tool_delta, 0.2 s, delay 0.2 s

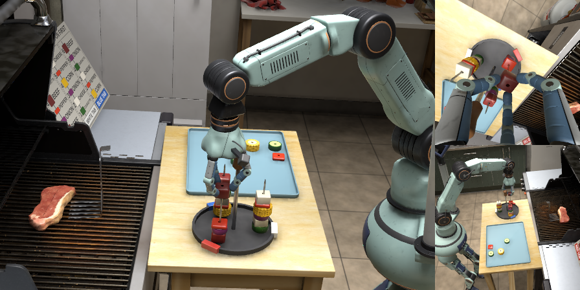R 51 726 1168, 3 100 4, -100 3 6, 33, tips 0 -22 146, 23 13 146, -21 12 146. Base. Camera 1832, 3 47 88, 100 -6 0

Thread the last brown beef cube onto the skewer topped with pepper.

R502501559500500500485t500507497i492495497m508495497
